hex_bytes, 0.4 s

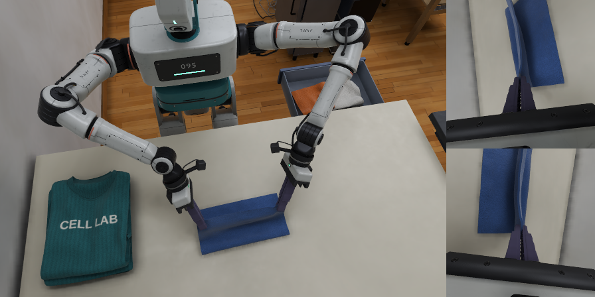R -84 983 239, 36 80 -49, 14 -56 -82, 3. L 167 981 296, -26 77 -58, -14 56 82, 3. Base. Camera 1871, -2 89 46, 100 2 0

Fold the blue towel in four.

7D167F85270A7D07C0FFF7FC9B585B8CF7F3850FFF800800800
